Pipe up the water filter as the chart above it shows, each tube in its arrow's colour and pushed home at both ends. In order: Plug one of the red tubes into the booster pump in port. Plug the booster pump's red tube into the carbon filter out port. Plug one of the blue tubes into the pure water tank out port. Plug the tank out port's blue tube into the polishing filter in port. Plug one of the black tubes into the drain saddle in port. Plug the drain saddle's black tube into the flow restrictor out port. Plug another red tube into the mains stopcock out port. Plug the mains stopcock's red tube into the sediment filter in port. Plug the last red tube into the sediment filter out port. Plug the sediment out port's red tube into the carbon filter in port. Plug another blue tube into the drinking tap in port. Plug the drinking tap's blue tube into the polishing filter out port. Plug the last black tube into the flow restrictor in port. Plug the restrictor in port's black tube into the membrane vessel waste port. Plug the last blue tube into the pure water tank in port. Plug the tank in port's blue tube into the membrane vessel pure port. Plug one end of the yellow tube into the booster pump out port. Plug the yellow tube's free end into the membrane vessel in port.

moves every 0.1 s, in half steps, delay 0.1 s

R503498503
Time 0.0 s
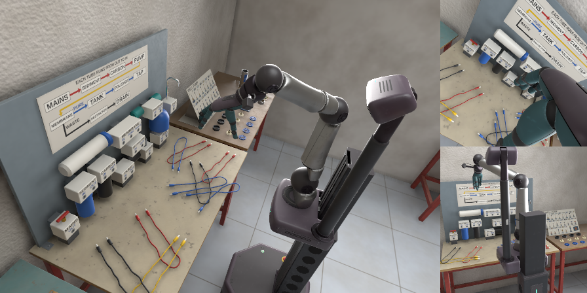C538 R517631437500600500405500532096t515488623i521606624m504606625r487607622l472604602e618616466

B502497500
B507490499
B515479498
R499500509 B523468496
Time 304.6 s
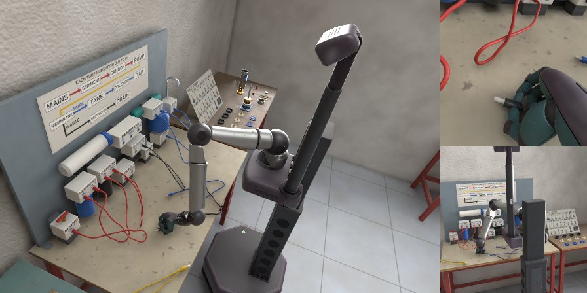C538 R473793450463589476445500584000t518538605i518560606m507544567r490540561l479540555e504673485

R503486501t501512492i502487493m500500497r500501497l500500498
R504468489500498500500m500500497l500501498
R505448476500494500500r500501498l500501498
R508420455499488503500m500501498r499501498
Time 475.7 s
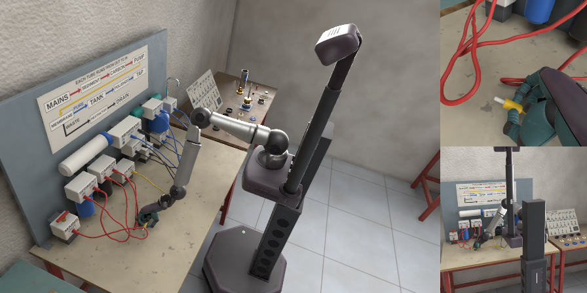C538 R454788450490589456402500522000t518537605i518558608m506543566r490541558l479540553e504672518

R546378514500538500500t502517489i506474483r500501497e522388490
R553374520500550500500t501514492i505477487m500500497l500501498
R555380525498556501500t502517490i506475484m500501498r500501498
R552394532498560501500t502521486i506473479r499502499l500501500
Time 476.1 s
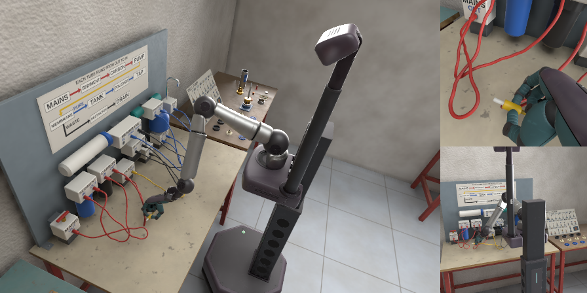C538 R460770453480589459410500543000t518535606i518556610m506544562r490541555l479541550e508655517

R549406535498562501500t503524482i507471475m500502500
R542414540498564501500t504527479i508470472
R538420540498564501500t505529476i509468468r500501500
R533424544498564501500t504529477m500500501
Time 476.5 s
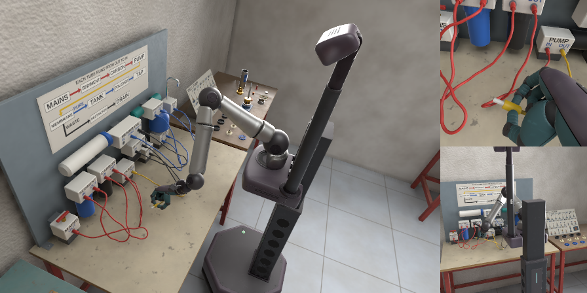C538 R466756458467588466428500569000t519536605i518557609m506546562r490543555l478542551e512645514

R530426546499564503500t504528478i509467469
R525428550499564503500t503526480e522462499
R522430554499564503500
R516430561499564503500
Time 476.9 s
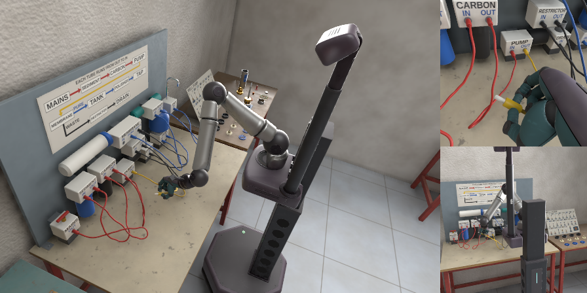C538 R470745466457587478454500589000t519537604i518558609m506545563r490543555l478542551e515638513

R509428564499564503500
R500428568501564502500
R492428574500564500500
R479428580500562500500
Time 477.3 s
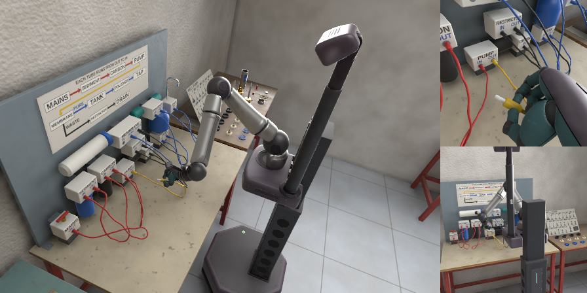C538 R470735476451587493486500599000t519537604i518558609m506545563r490543555l478542551e519632515

R466430585500562500500t503525482i509467470
R442432590500558500500t502521486i508469475m500500499l500501499
R419436593500554500500t501518489i507471479m500501497r500501498
R394448592500546500500t501514492i506475483l500501498
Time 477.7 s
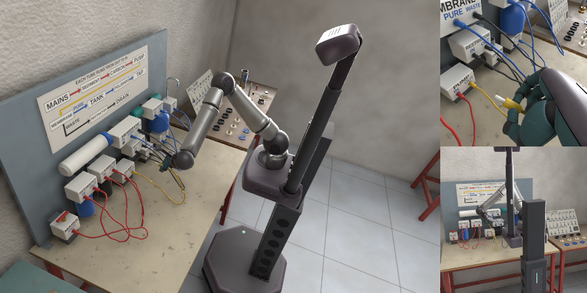C538 R462725490451587508517500599000t519537604i518558609m506546562r490544555l478543550e522630518

R379462587500536500500t500510495i505478487m500500499l500500499e474538512
R367480580501526502500t500511494m500499501r499500500l500499500e461556507
R364494572501516502500t500515492i505478485m500499502r500500501l500499501
R380504559501510502500t501519488i506476481
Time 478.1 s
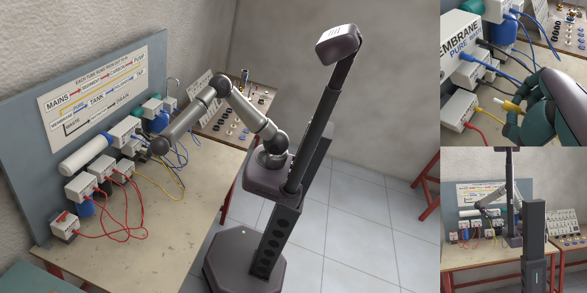C538 R443720503454587516533500594001t518534606i518556610m506545561r490544554l477542549e518636520

R402508546t502522486i506474478l501500501
R439506530t503525483i507472475l501500501
R468504517t504528480i508470471
Rt504527480
